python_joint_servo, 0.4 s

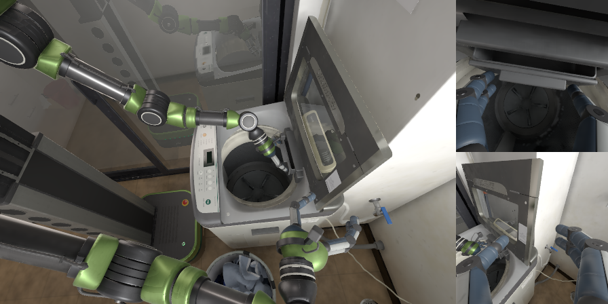R joints 19 44 61 77 -105 17, 791 -233 1142, 72 63 -27, 68 -73 9, 76, tips 0 -47 146, 12 46 147, -12 46 147. L joints -6 33 46 46 -51 67, 769 99 821, 53 4 -85, 7 -100 0, 118, tips 0 68 145, 12 -67 147, -12 -67 147. Torso joints 667. Camera 629 -349 1631, -9 52 -85, 99 -7 -15
right.servo_j([0.333, 0.761, 1.061, 1.352, -1.832, 0.303])
right.gripper.move(0.076)
right.move_thumb(0.000, -0.047, 0.146)
right.move_index(0.012, 0.046, 0.147)
right.move_middle(-0.012, 0.046, 0.147)
left.servo_j([-0.107, 0.578, 0.801, 0.803, -0.886, 1.172])
left.gripper.move(0.118)
left.move_thumb(0.000, 0.068, 0.145)
left.move_index(0.012, -0.067, 0.147)
left.move_middle(-0.012, -0.067, 0.147)
torso.move(0.667)

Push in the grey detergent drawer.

right.servo_j([0.277, 0.998, 0.727, 1.321, -1.754, 0.219])
right.move_thumb(0.000, -0.048, 0.146)
left.servo_j([-0.104, 0.691, 0.596, 0.860, -0.823, 1.086])
left.move_thumb(0.000, 0.068, 0.146)
